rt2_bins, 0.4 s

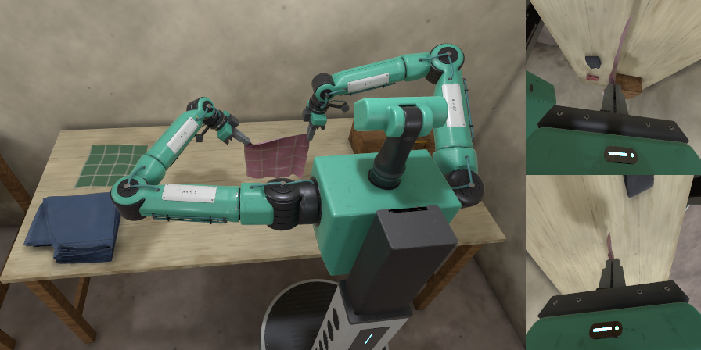R 459 77 300, 0 9 -100, -100 1 0, 2. L 460 313 296, 0 -71 -71, 100 0 0, 2. Base. Camera -503 402 1169, 67 -11 -74, -12 -99 3

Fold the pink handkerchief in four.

0 98 141 123 128 128 128 248 97 143 124 128 128 128 254 128 128 128
